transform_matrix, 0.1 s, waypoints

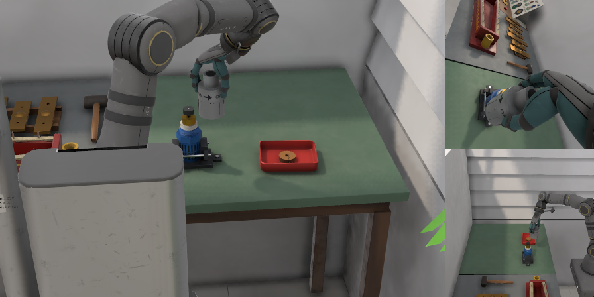R 416 -183 205, 0 -1 -100, 64 77 -1, 48, tips 12 10 104, 21 70 105, 6 71 105. Base. Camera -970 -88 935, 84 -7 -53, -9 -100 -1
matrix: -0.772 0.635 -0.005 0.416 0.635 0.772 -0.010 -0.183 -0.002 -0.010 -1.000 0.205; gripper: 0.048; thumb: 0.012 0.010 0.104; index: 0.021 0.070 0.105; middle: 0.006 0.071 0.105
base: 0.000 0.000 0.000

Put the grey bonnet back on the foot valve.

matrix: -0.997 0.084 -0.002 0.461 0.084 0.997 0.001 -0.134 0.002 0.000 -1.000 0.205; gripper: 0.034; thumb: 0.015 0.036 0.099; index: 0.019 0.057 0.103; middle: 0.005 0.057 0.102
base: 0.000 0.000 -0.001
